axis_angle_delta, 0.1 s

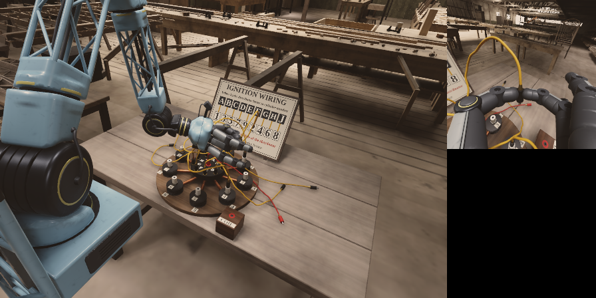R 569 -190 1154, 45 -86 -23, -87 -48 7, 5, tips 0 -17 156, 30 95 176, 0 11 159, -30 95 176. Base. Camera -121 -454 1621, 75 35 -56, 46 -88 6

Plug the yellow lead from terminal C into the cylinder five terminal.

position: -1.7 4.1 0.7; rotation: -0.68 -0.74 0.00 10.1; gripper: 0.0; thumb: 0.0 1.4 -0.8; index: 0.0 0.1 -0.1; middle: 0.0 -2.4 -1.6; ring: 0.0 0.0 0.0
base: 0.0 0.0 0.0
